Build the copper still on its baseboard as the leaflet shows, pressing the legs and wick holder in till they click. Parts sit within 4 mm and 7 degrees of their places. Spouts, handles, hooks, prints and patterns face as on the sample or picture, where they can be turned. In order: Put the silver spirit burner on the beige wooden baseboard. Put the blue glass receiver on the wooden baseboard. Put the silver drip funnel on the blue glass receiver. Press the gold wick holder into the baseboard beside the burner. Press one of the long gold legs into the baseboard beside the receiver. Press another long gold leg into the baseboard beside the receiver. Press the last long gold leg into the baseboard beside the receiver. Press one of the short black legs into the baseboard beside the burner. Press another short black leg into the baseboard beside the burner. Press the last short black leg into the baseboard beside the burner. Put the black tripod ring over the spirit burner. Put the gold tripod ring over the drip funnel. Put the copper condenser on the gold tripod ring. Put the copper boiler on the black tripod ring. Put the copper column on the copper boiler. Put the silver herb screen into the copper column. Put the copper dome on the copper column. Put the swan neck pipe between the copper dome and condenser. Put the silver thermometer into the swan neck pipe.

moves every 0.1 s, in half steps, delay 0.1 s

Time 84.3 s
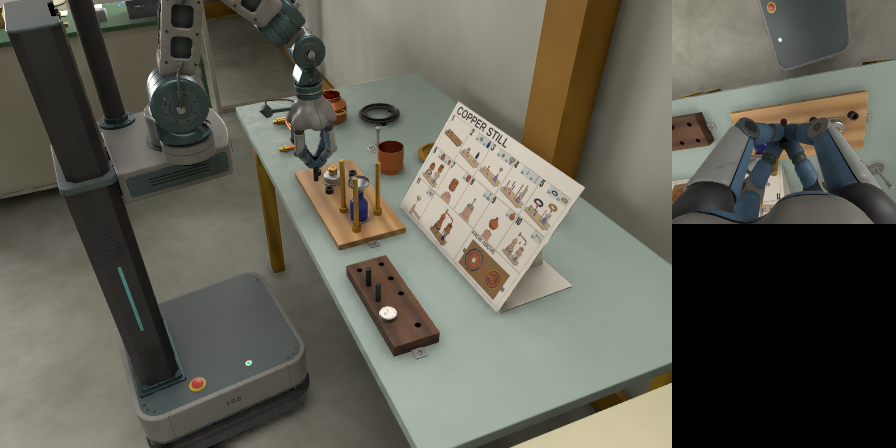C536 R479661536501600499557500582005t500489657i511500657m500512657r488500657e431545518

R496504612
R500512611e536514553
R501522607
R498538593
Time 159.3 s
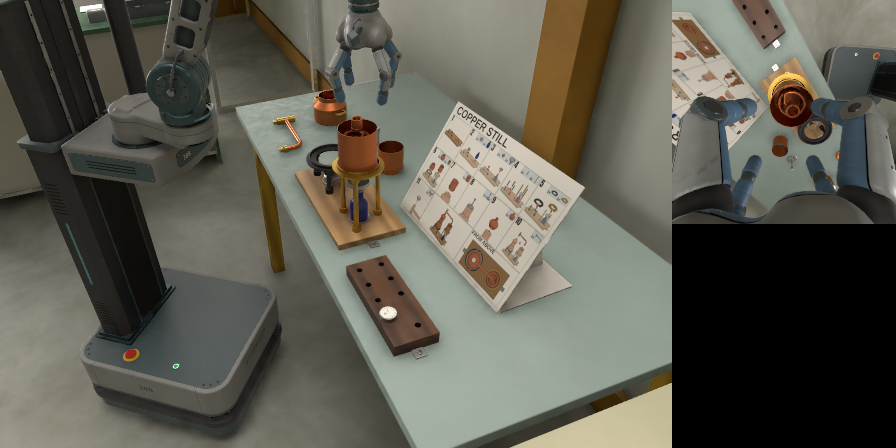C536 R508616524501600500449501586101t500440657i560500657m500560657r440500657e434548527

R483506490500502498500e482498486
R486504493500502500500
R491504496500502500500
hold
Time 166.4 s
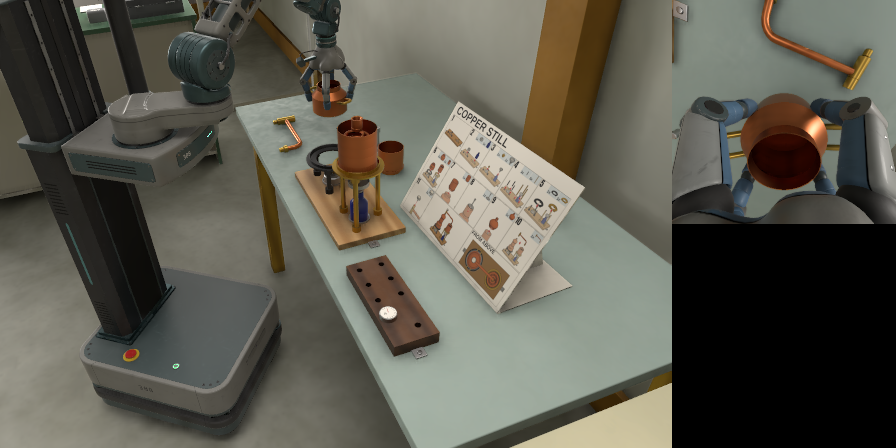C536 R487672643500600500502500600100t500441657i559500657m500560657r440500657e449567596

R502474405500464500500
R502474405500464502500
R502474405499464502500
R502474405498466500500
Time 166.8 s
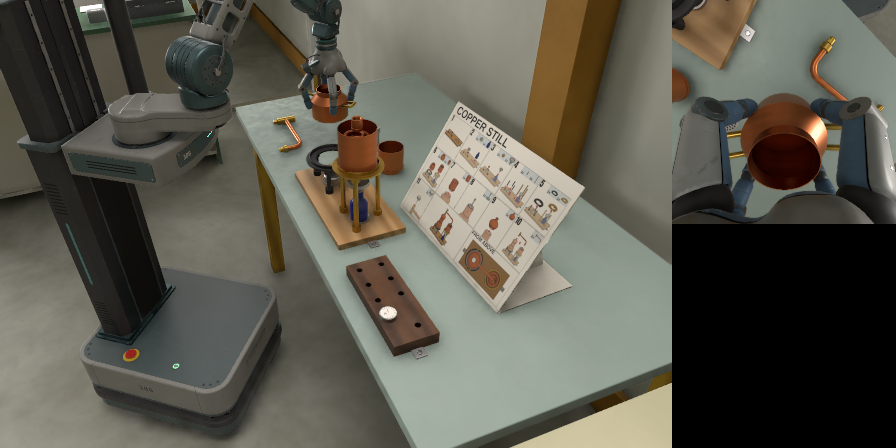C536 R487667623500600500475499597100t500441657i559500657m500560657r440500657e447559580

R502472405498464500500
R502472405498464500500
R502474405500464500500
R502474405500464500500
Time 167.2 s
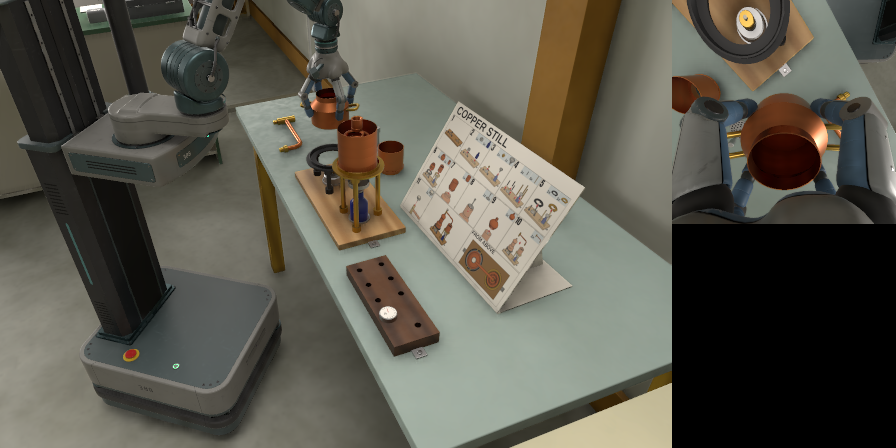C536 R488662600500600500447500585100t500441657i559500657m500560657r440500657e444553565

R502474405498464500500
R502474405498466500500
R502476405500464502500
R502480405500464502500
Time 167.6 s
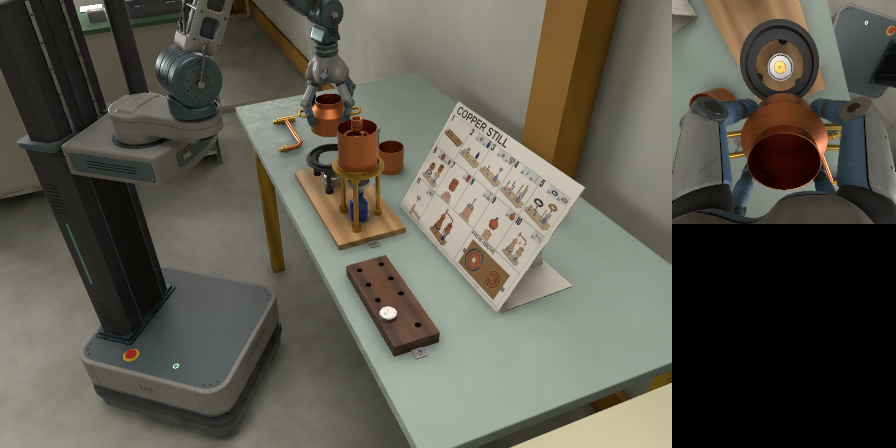C536 R488657582500600500429500570100t500441657i559500657m500560657r440500657e439550550

R503494411498466500500
R501508421498470500500
R499526447500476500500
R500536473500484500500
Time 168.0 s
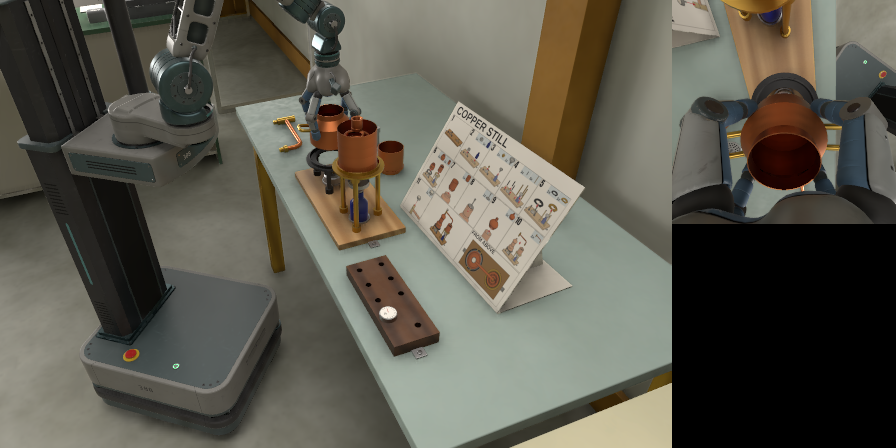C536 R488659565499600500415499553100t500441657i559500657m500560657r440500657e437549542

R501524494
R500506500
hold
hold
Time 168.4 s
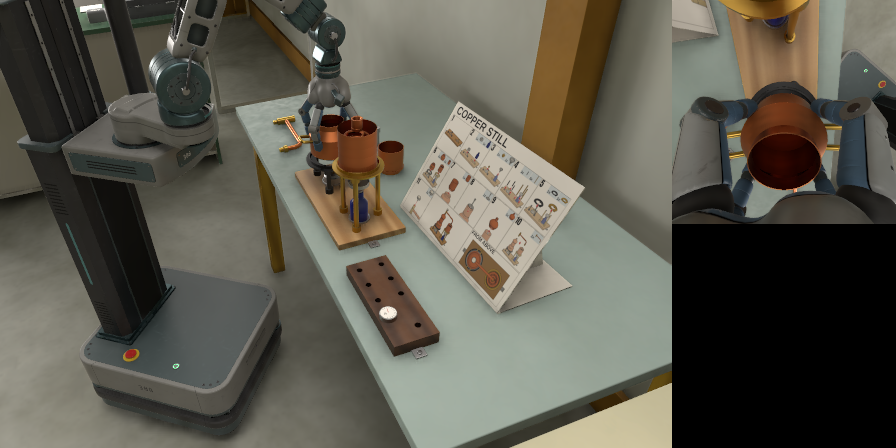C536 R488663564499600500413499550100t500441657i559500657m500560657r440500657e439550542

R502506500500498500500
R501516498
R500516498
R498512500
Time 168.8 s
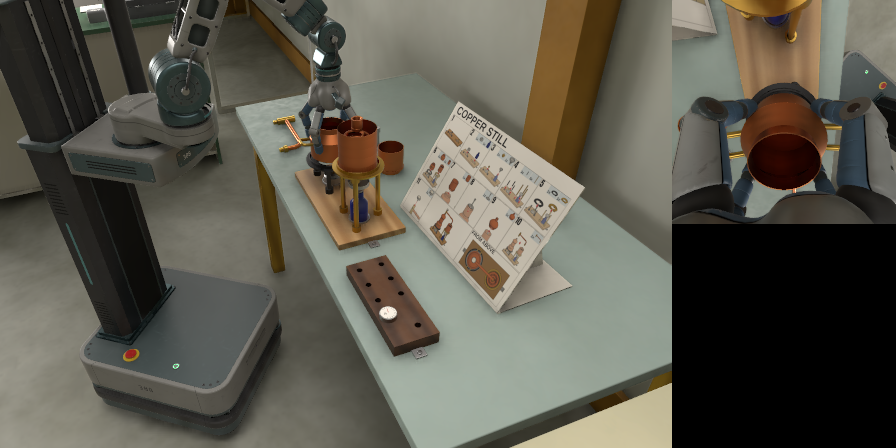C536 R488666564499600500413499549100t500441657i559500657m500560657r440500657e441551543

R498510500
R500508500
R500504500
hold
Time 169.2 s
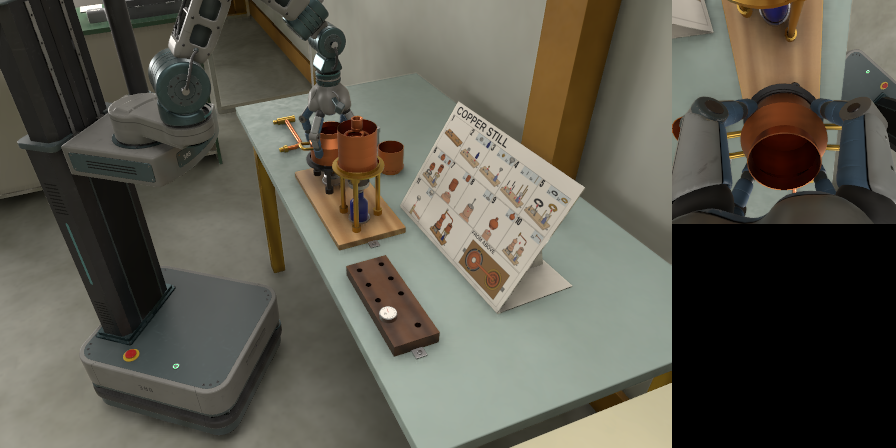C536 R488668564499600500413500549100t500441657i559500657m500560657r440500657e442552543

hold
R500502498t500509499i487500499m500486499r514500499
Rt500499500i501500500m500499500r501500500
Rt500498500i502500500m500502500r498500500
R500502500t500496500i504500500m500504500r496500500
Rt500490500i510500500m500510500r490500500
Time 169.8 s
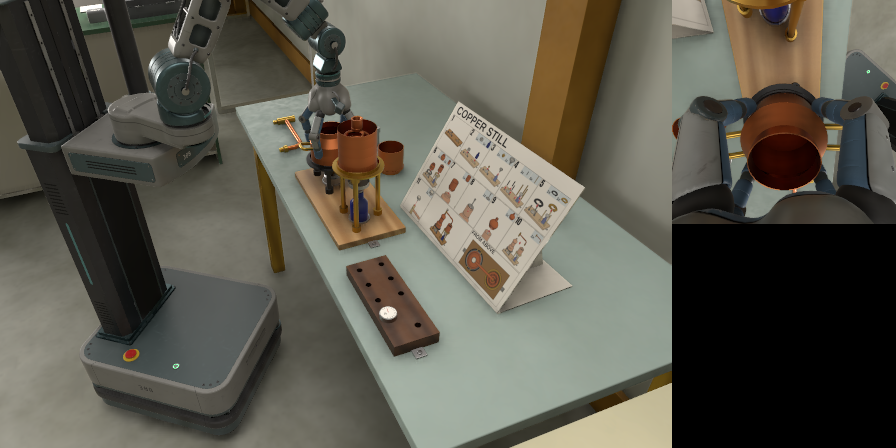C536 R488668564499600500413499549105t500439657i561500657m500562657r438500657e442552543

Rt500489500i510500500m500510500r490500500
Rt500493500i507500500m500506500r494500500
Rt500498500i502500500
Rt500501500
Rm500499500
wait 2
R500470500t500513500i488500500m500489500r512500500
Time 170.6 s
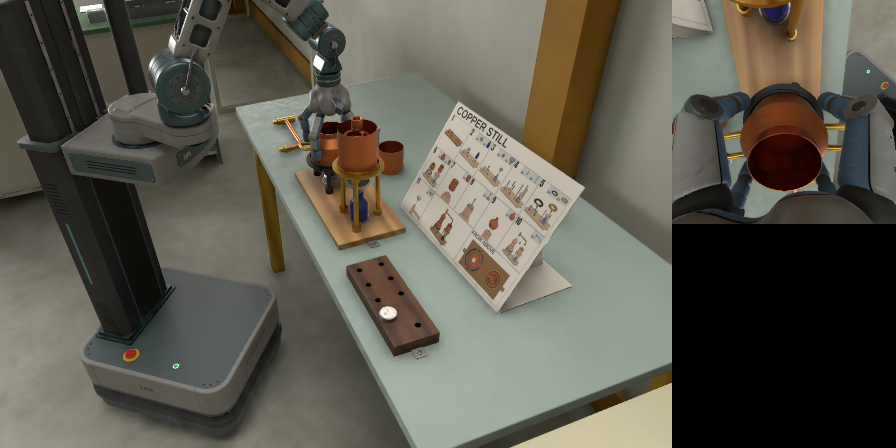C536 R488668564499600500413499549121t500430657i570500658m500570658r430500658e442552544

R500440500m500488500
R507418502t500512500i488500500m500488500r511500500
R518416508i490500500m500489500r511500500
R549438523500504500500t500505500i495500500m500495500r505500500
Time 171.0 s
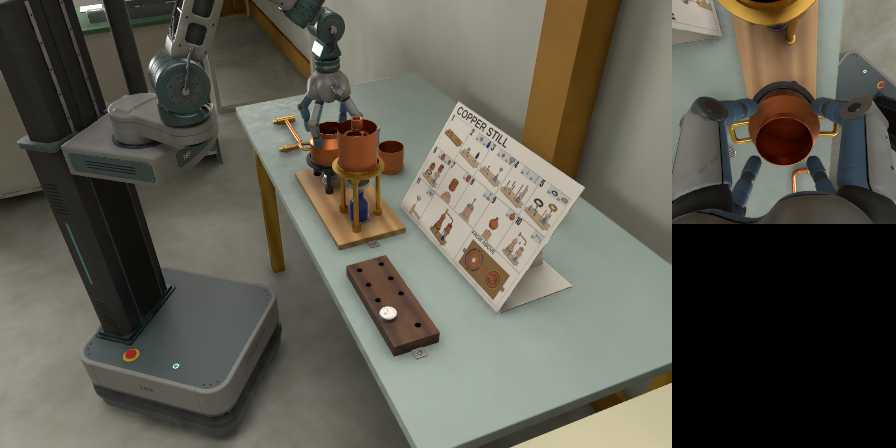C536 R489655565500600500413500549097t500443657i558500658m500559658r441500658e435548541

R579470536500506500500t500504500i495500500m500495500r505500500
R595492545498508500500i496500500m500496500r503500500
R596502547500508500500t500508499i488500498m500488498r512500498
R593512543500510498500t500503500i495500499m500495499r505500499
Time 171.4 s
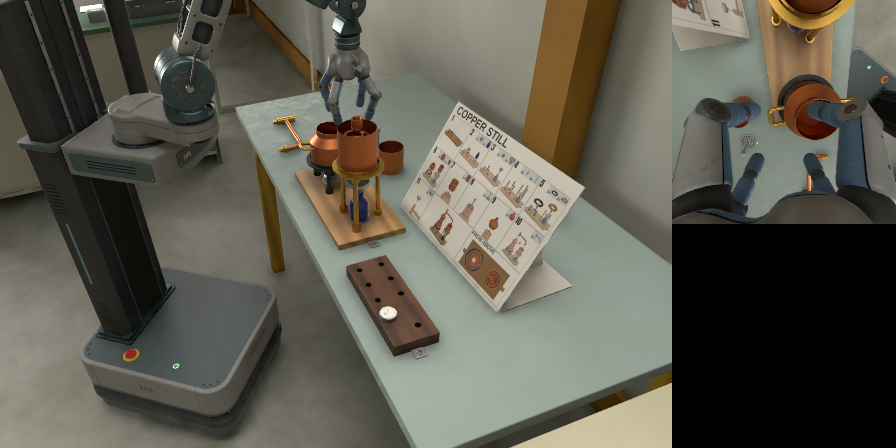C536 R506648573499600500415500553087t500447657i553500658m500553658r447500658e448554549

R590526540500510498500t500499500i501500500m500501500r499500500
R579550536500508498500
R563572530501508498500
R542582519501508498500
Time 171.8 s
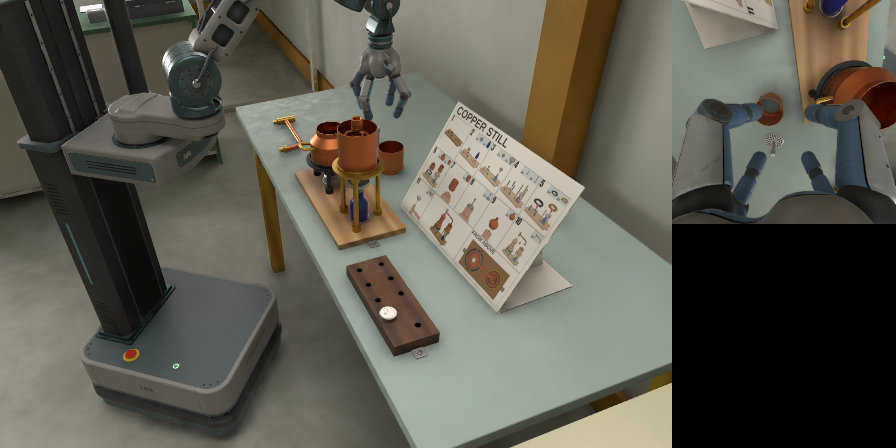C536 R523656581499600499419499559084t500448657i551500657m500551657r449500657e463566558

R525582510501508498500
R512572505501506498500i501500500m500501500
R503556503500504498500
R500532500
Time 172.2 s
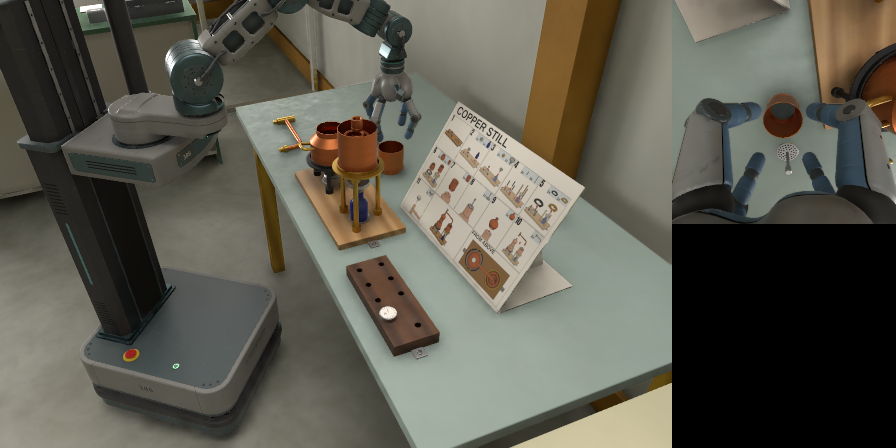C536 R528672583499600500422499563085t500447657i552500657m500552657r448500658e469574561

hold
hold
hold
R500526500
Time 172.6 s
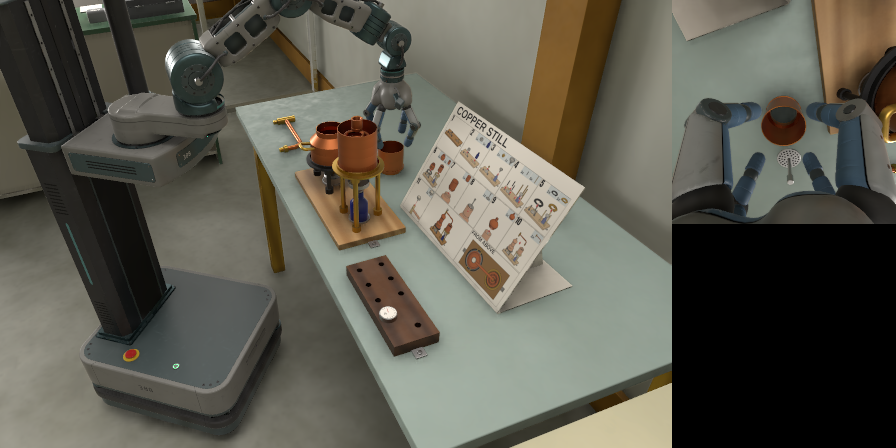C536 R528675583500600500422500563086t500447657i552500657m500552657r448500658e469574561

R500552500
R500558500
R500544500
R500524498
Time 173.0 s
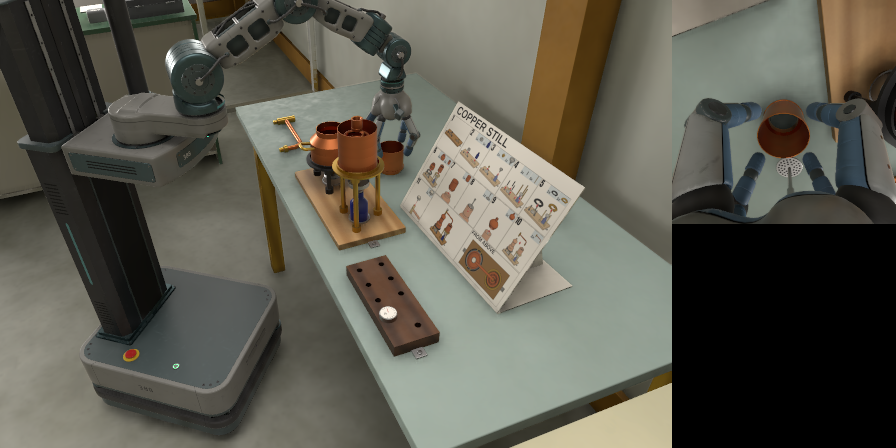C536 R528684583500600500422500563086t500447657i552500657m500552657r448500658e472580563

hold
hold
hold
Rt500505500i495500500m500495500r505500500
R500500500
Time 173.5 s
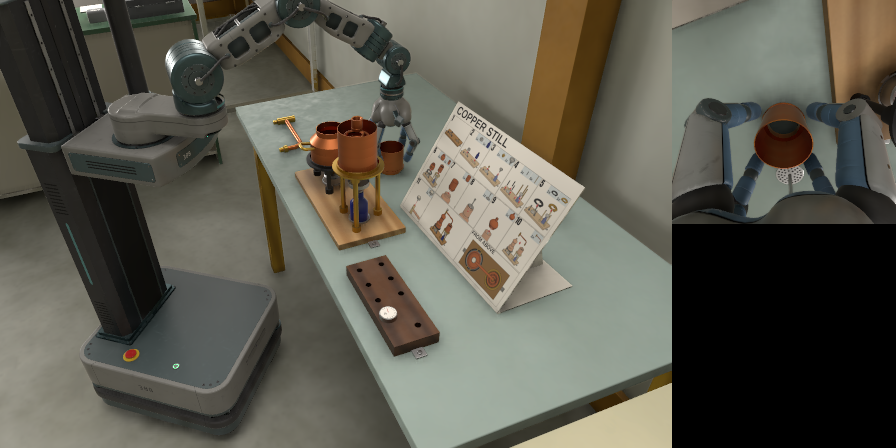C536 R528686583500600500422500563082t500449657i551500657m500551657r449500658e472580563

Ri495500500m500495500r505500500
Rt500505500i495500500m500495500r505500500
Ri495500500m500495500r505500500
Rt500505500i495500500m500495500r505500500
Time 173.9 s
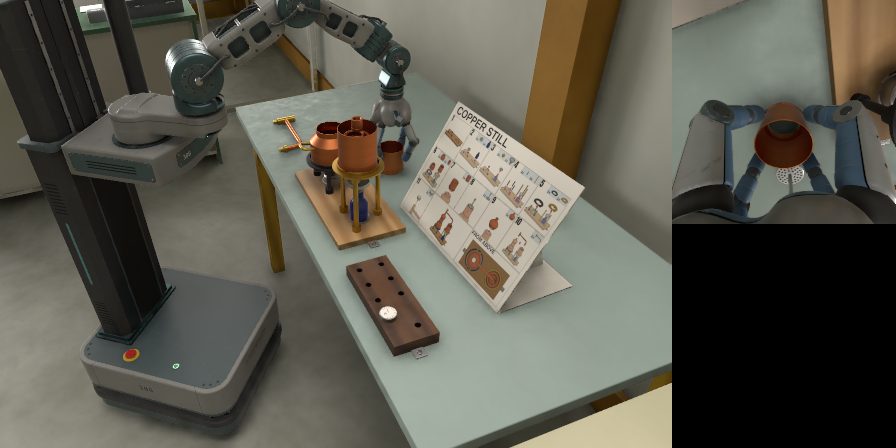C536 R528686583500600500422500563072t500455657i546500658m500546657r454500658e472580563

Rt500504500i495500500m500495500r505500500
Rt500504500i495500500m500499500r501500500
Ri495500499m500494499r506500499
Rt500509498i485500496m500485496r516500496
Rt500515495i476500492m500475492r525500492
Rt500516495i475500491m500474491r526500491
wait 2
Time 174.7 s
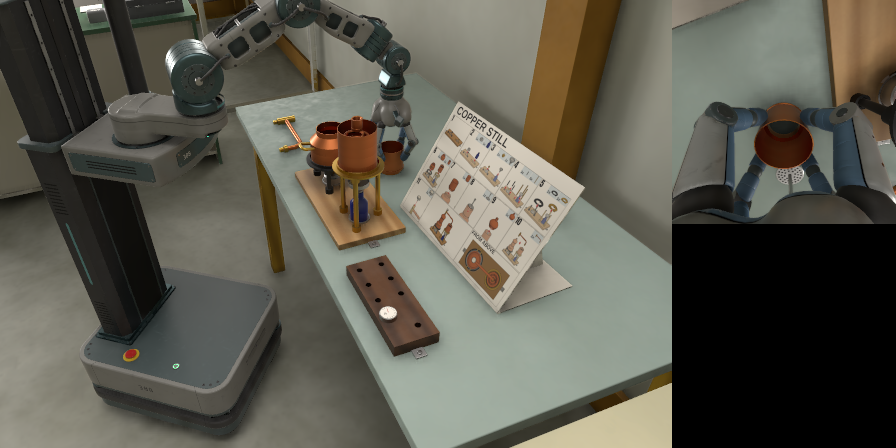C536 R528686583500600500422500563065t500458657i541500657m500542657r458500657e472580563

R500466500
R498432500e476468485
R496402499e467454481
R490390494
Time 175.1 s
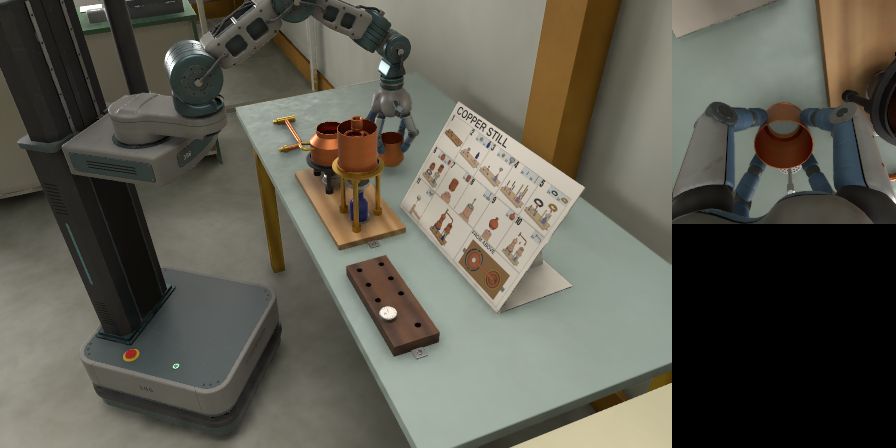C536 R528674583500600500422500563065t500458657i541500657m500542657r458500657e468574560

R484386494
R475388490500500500500
R465392484
R451398477
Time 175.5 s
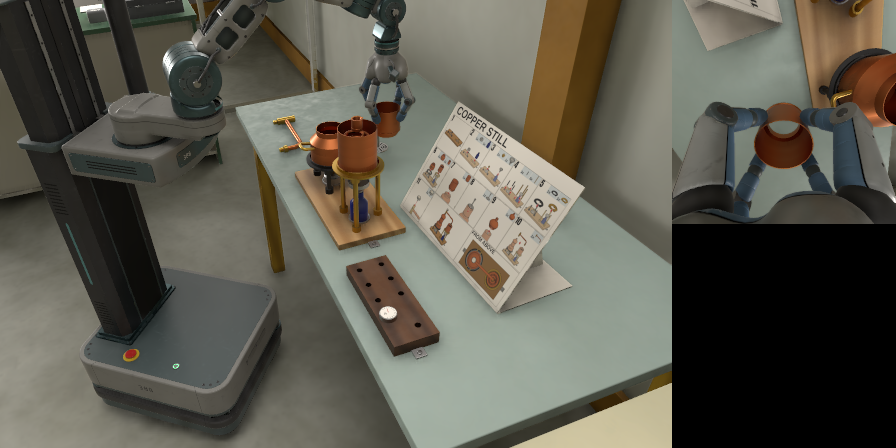C536 R523651580501600500422501563065t500458657i541500657m500542657r458500657e459562556

R435412470
R421428464
R410448458
R403466456
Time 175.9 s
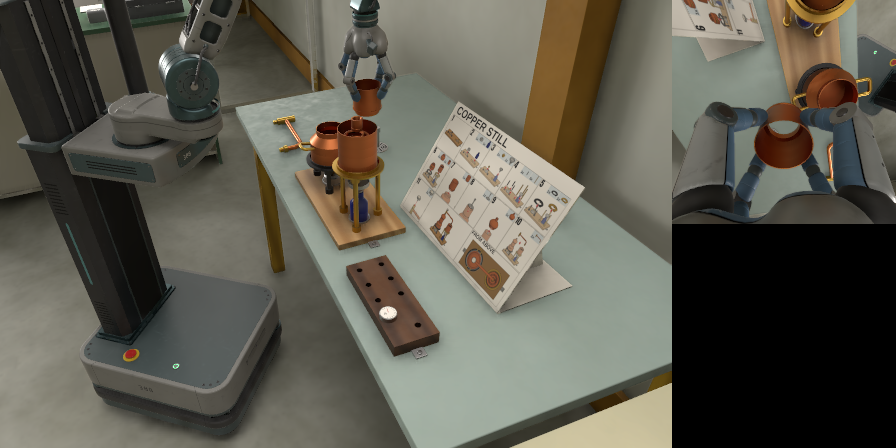C536 R507636573501600500423501563065t500458657i541500657m500542657r458500657e442551547

R403484456
R412502460
R440524473
R470538487
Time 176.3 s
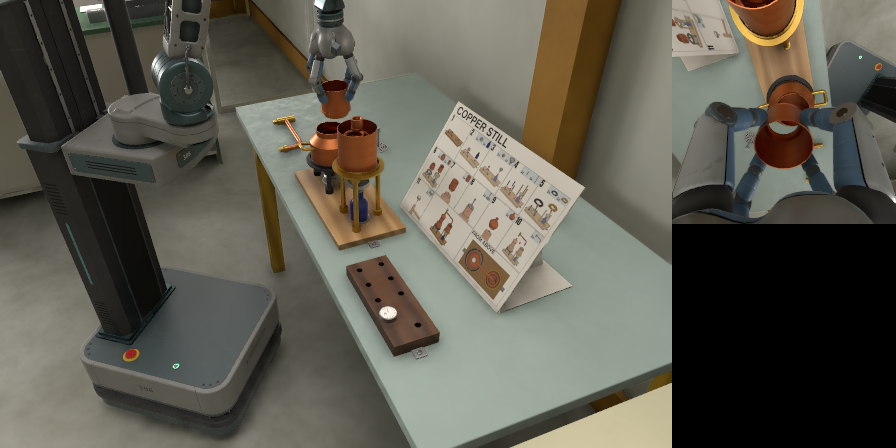C536 R490636565501600500423501563065t500458657i541500657m500542657r458500657e427545538

R491530496
hold
hold
hold
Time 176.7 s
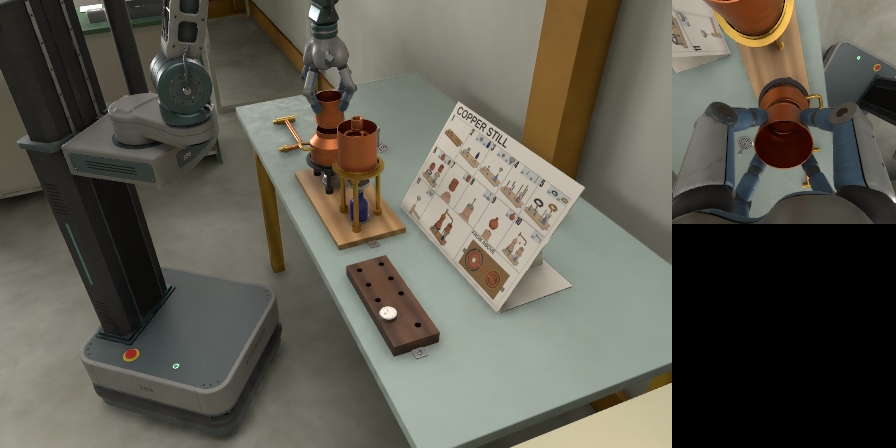C536 R488640565500600500422500563065t500458657i541500657m500542657r458500657e428545538

R500508500
R500518498
R500520498
R500516500
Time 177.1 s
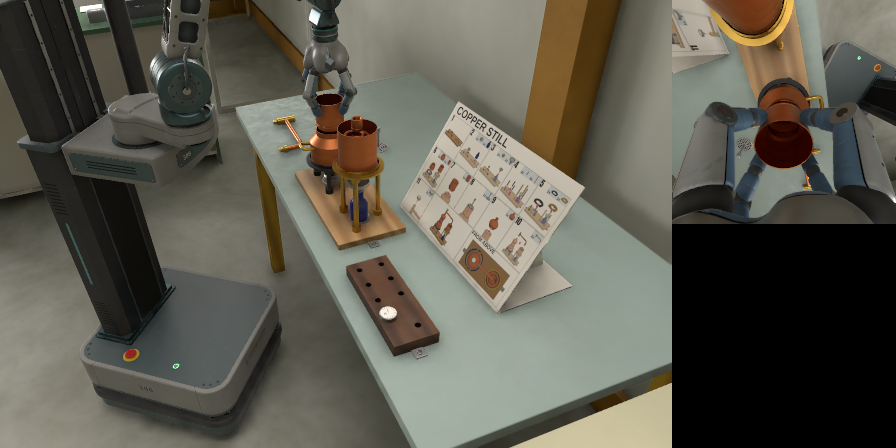C536 R488643564500600500422500563065t500458657i541500657m500542657r458500657e429546538

R498514500
R500512500
R500508500
hold
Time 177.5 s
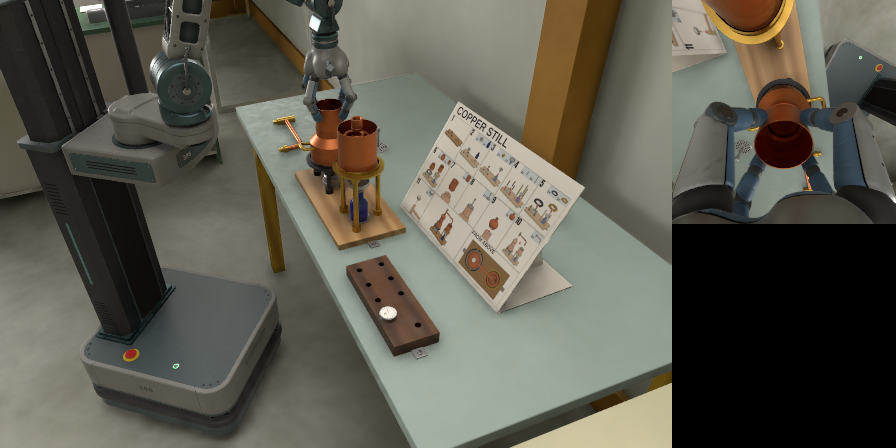C536 R488646564500600500422500563065t500458657i541500657m500542657r458500657e430546539

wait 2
Rt500508498i488500497m500487497r513500497
Rt500499500i500500501m500500501r499500500
Rt500498500i502500500m500502500r498500500
Rt500496500i504500500m500504500r496500500
Rt500492500i509500499m500509499r492500500
Rt500491500i509500499r492500499
Rt500495500i506500500m500506500r495500500
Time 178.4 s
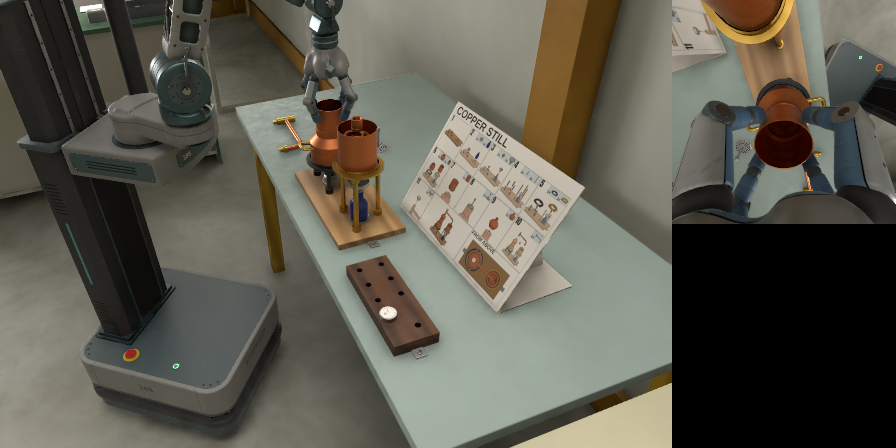C536 R488646564500600500422500563078t500452657i548500657m500548657r452500658e430546539

Rm500502500
hold
hold
R500472500t500511500i488500500m500488500r512500500
R499442502t500512500
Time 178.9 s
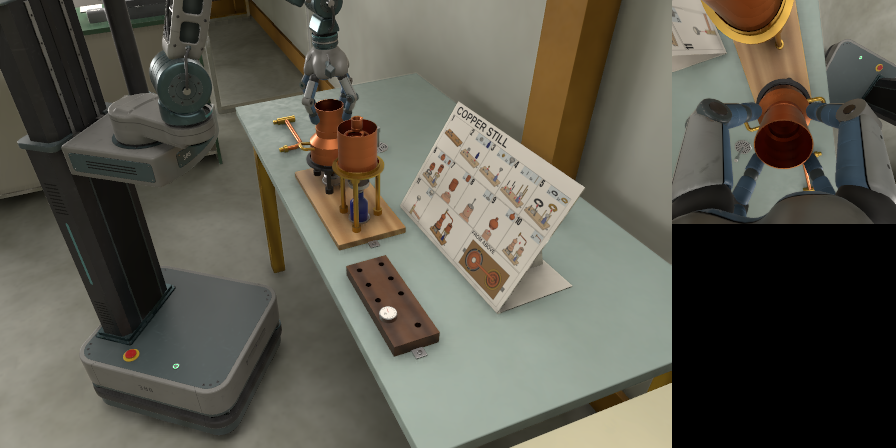C536 R488645564500600500422500563085t500448657i552500657m500552657r448500658e429546538

R496426519t500512500i488500500m500488500r512500500
R496432542t500512500i488500500m500488500r513500500
R494468569t500511500i488500500m500488500r513500500
R491512591t500511500i488500500m500488500r513500500
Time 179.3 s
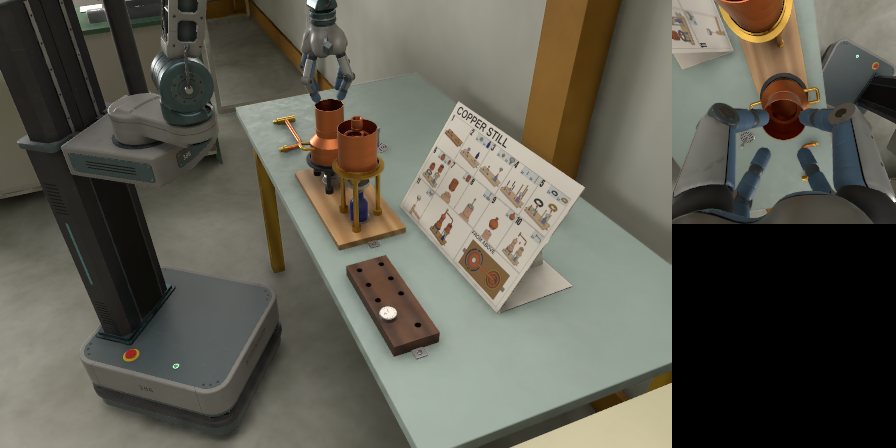C536 R488631571501600500423501563054t500464657i537500658m500537658r463500658e426545540

R493542596t500508500i491500500r508500500
R496554592t500504499i493500498m500493498r507500498
R506558585t500504500i496500500m500496500r504500500
R520562582t500504498i493500497m500493497r508500497
